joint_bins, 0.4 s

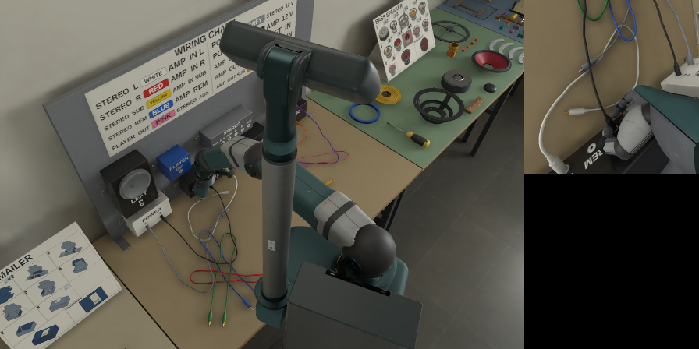R joints -64 82 53 28 -107, 388 598 47, 69 11 -71, -71 28 -64, 12, tips 18 28 107, 17 66 108, 7 45 68. Torso joints 803. Base. Camera -473 30 1326, 59 24 -77, 38 -93 0

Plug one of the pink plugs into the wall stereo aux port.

124 115 146 122 128 29 128 128 128 128 127 128 127 127 131 128 128 128 128
